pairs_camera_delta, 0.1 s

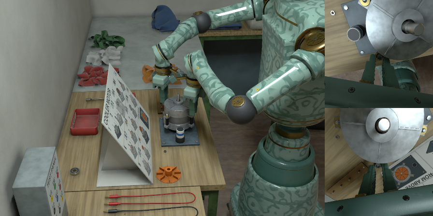R 6 -38 1617, 1 85 53, -40 49 -77, 14. L 120 12 1535, 0 84 54, 40 -49 77, 14. Base. Camera 946, -1 -85 -53

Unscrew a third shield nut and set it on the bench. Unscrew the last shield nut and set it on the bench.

R: position x=+2 y=-2 z=+2 rotation rx=+0.5 ry=+23.5 rz=+14.5 grip=+10 | L: position x=-2 y=+1 z=-2 rotation rx=-0.1 ry=+23.5 rz=+14.6 grip=+10 | base forward=+0 left=+0 turn_left=+0.0
